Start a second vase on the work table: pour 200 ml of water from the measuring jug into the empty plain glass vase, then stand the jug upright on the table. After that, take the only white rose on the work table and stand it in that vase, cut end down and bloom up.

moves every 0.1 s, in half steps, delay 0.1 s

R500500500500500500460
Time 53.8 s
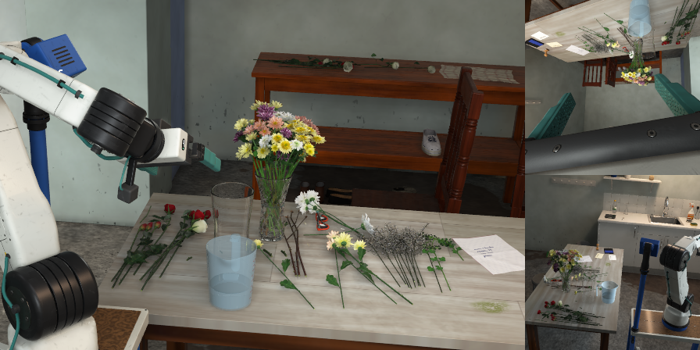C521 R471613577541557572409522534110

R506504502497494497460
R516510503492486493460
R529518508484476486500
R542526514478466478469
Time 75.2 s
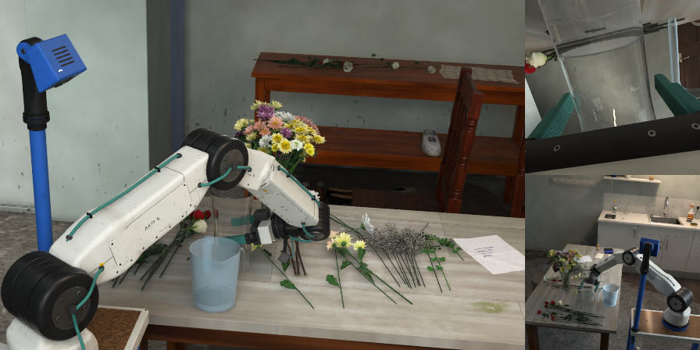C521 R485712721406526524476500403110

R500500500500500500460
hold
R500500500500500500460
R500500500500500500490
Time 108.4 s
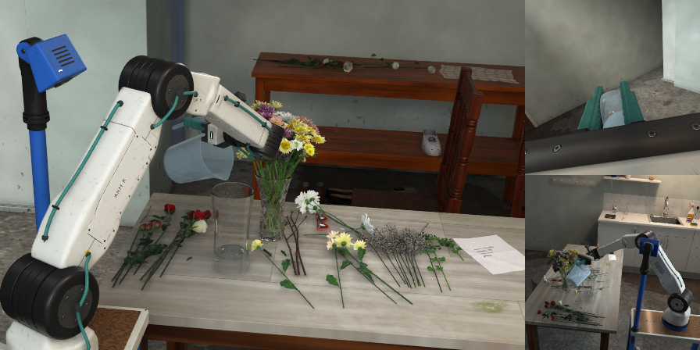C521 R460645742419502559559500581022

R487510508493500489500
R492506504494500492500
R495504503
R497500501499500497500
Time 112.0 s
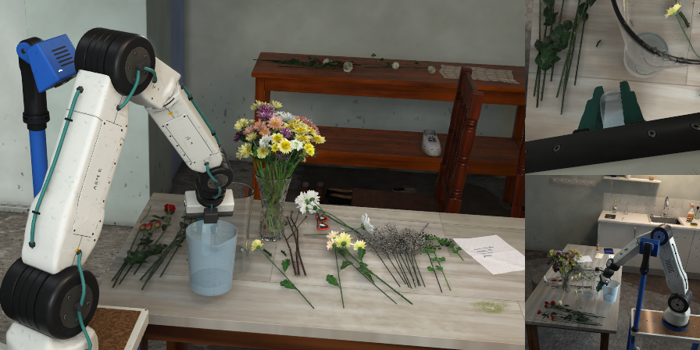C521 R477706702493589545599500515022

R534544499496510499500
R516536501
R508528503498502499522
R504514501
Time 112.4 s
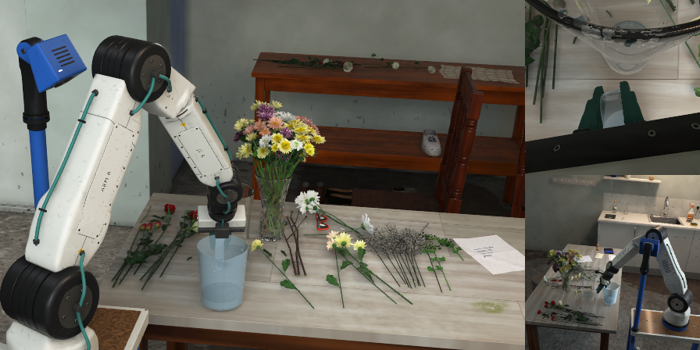C521 R482714702496589544599500510022

R501504498
hold
hold
hold
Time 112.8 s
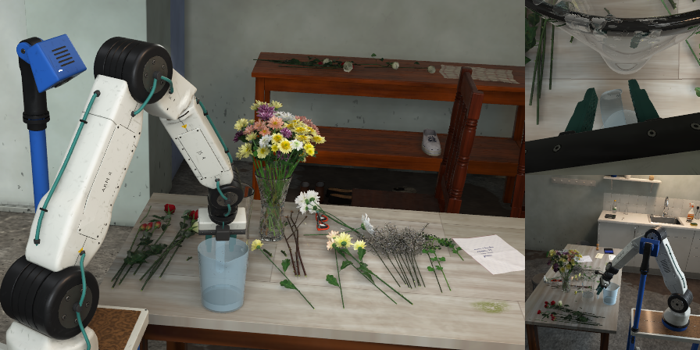C521 R482715702496590544599500510044

R501484492
R501464484
R501438477
R499418477499500502500
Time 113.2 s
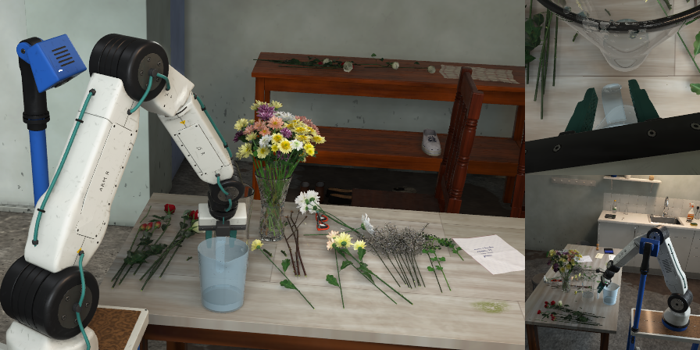C521 R482707699496590544599500510044

R496400480
R491390489499500502500
R482386504497500503500
R474390523492502506488
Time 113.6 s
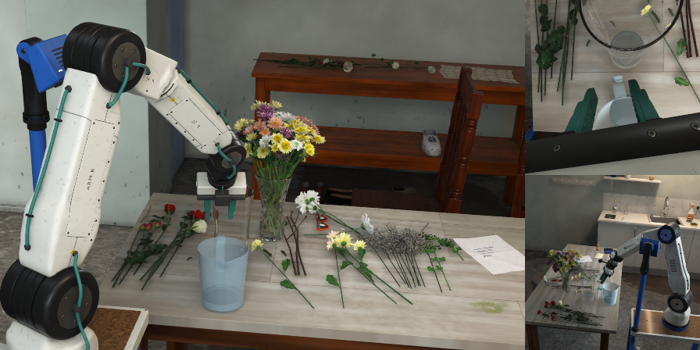C521 R480684697494590543599502510044

R467404542487504508500
R460424556486508510500
R456460570482510515500
R455494578481510519500
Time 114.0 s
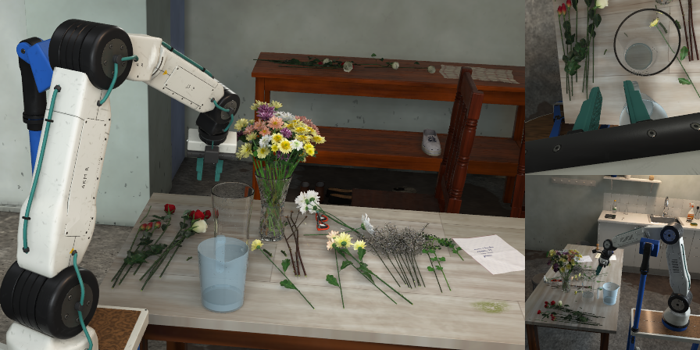C521 R472667708489594533599510504032

R457530587480512523500
R457554591480512523500
R459570592481512519500
R460572590484512516500
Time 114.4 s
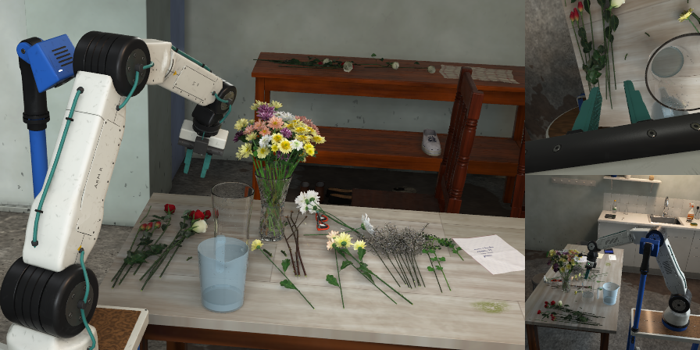C521 R463677728477595520596525492032

R464570591489510509500
R469566595491510501500
R472562603494512492500
R476560604497512482500
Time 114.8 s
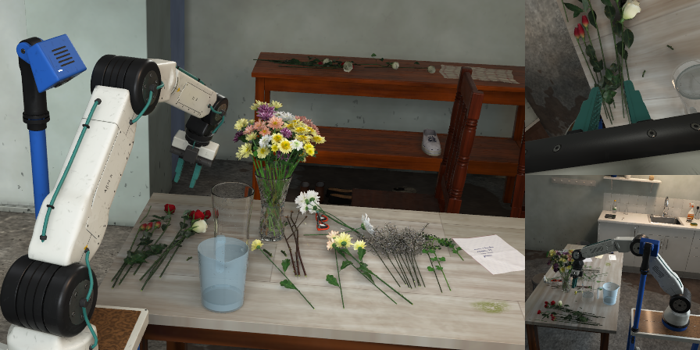C521 R456692749477596513595526481032

R481556608502512473500
R487554609506512464500
R493554609509512454500
R496554608512512451500
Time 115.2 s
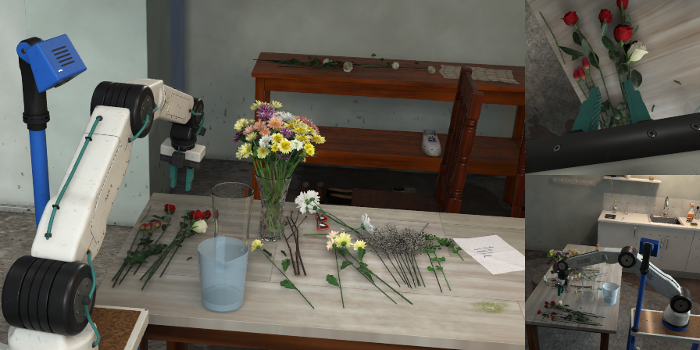C521 R453705773503599516596501473032

R503556594516508457500
R505554573515504467500
R510542547511502480500
R508532526506502489500
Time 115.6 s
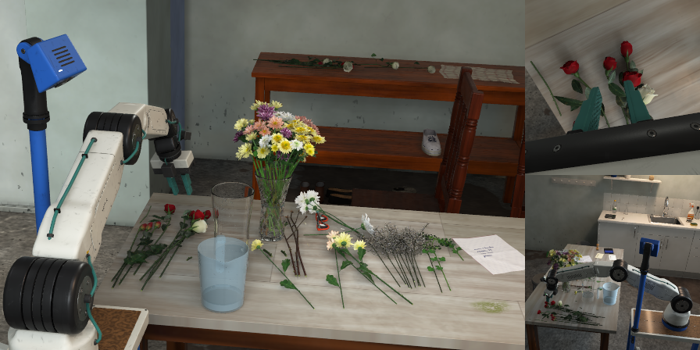C521 R453717789527593523593481468032

R507514511504500495500
hold
R502498501
hold
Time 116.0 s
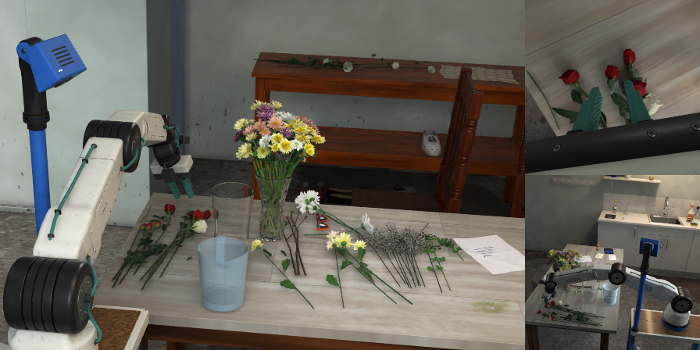C521 R454718790529592525592480467032

R502504501
R505516504
R510530509
R513540513
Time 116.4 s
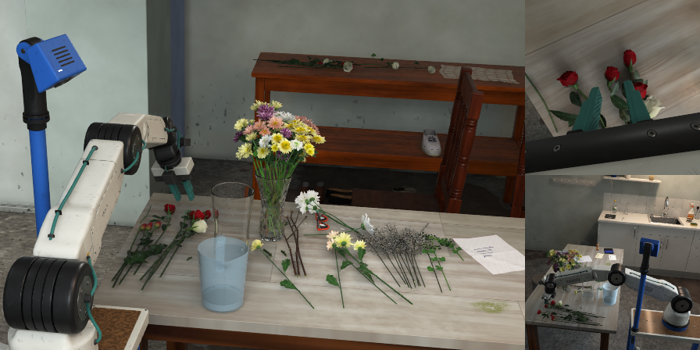C521 R455722791529592525592480467032

R515548513
R515546513
R513540513
R510534509
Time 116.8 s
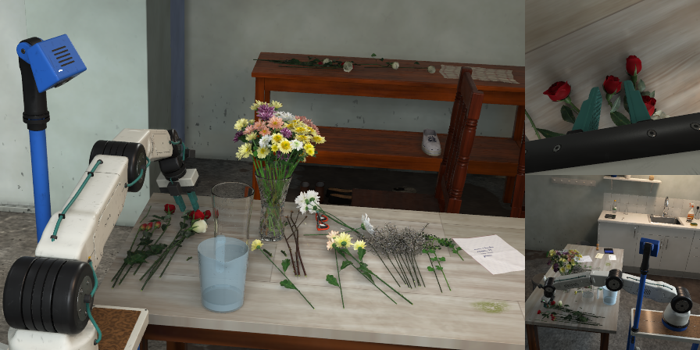C521 R458732794529592524592480467032

R508530507
R505516504
hold
R500500500501500498496
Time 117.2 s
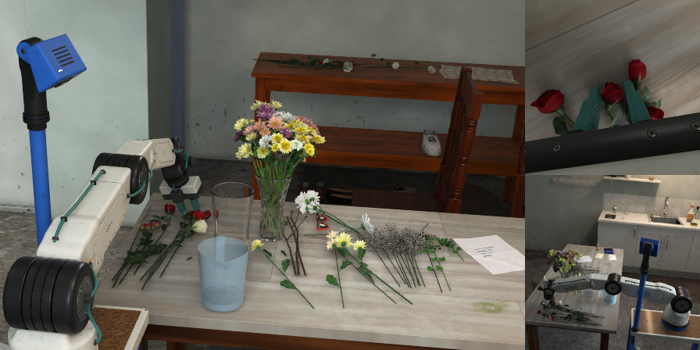C521 R459736795529592525592480467032

R500500500
hold
hold
R500500500500500500496
